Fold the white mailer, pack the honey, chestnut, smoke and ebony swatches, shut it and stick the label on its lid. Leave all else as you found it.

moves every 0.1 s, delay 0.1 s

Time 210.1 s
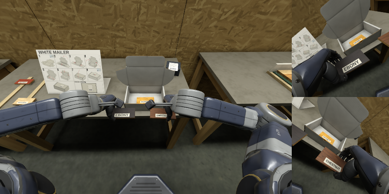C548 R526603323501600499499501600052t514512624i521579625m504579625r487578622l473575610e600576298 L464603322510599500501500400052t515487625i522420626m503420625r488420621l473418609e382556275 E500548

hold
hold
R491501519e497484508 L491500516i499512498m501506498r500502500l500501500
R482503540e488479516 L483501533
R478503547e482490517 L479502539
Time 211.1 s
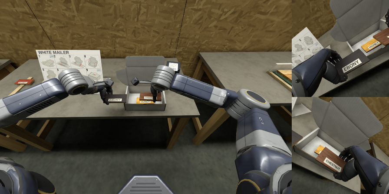C548 R510606355500600498500502600052t514512624i521579625m504579625r487578622l473575610e587570308 L449605349510599500501500400052t515487625i521420625m504420625r488420621l473419609e381557273 E500548

R485518535t502522497i499487499r501497500 L480501537e506501511
R491530523502500500500 L482501534
R496537512 L490499520501501500500
R500538505e497517496 L498498505
R501533501e499514496
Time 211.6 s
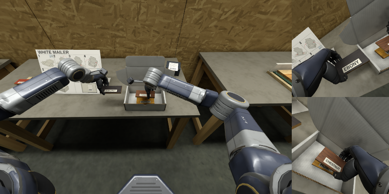C548 R504620369501600499500501600052t515512624i520579626m504579625r488577622l473575610e577575311 L440605365511599500500500400052t515487625i521420625m504420625r488420621l473419609e384559277 E500548

R501527500e498513496 L501499498
R501522500e498511496
R501517500t500522497m501493499e498508497
R501509499
hold
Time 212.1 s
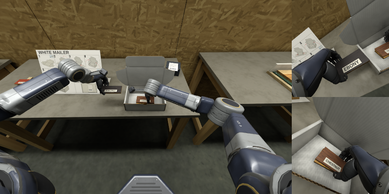C548 R504633370500600500500500600052t515512624i520579626m504578625r488577622l473575610e576582309 L440606365510599500500500400052t515487625i521420625m504420625r488420621l473419609e384559278 E500548

hold
R500501498
hold
hold
R501499499500500500500
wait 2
Rt499522497i500488498
hold
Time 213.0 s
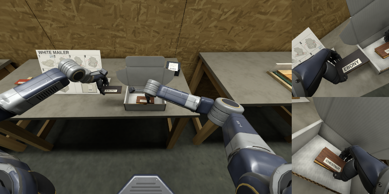C548 R504633370501600501500499600052t515512624i520579626m505578626r488577622l473575610e576582309 L440606365510599500500500400052t515487625i521420625m504420625r488420621l473419609e384559278 E500548

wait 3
Rt500516498i500492499m500495499r500498500
Rt500505500i500498500m500499500r500499500
Rt500499500i500501500m500501500r500501500l500501500
Rt500498500i500502500m500502500r500503500l500503500
Rt500497500i500503500m500504500r500504500l500504500
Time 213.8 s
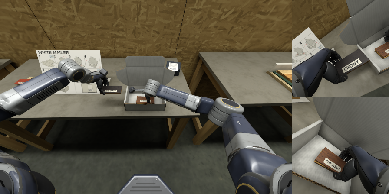C548 R504633370501600501500499600054t515510625i521579626m505579626r488578622l473575610e576582309 L440606365510599500500500400052t515487625i521420625m504420625r488420621l473419609e384559278 E500548

Rt500496500i500505500m500505500r500506500l500506500
Rt500494500i500508500m500508500r500509500l500510500
Rt500497500i500506500l500509500
hold
Rr499501500l500502499
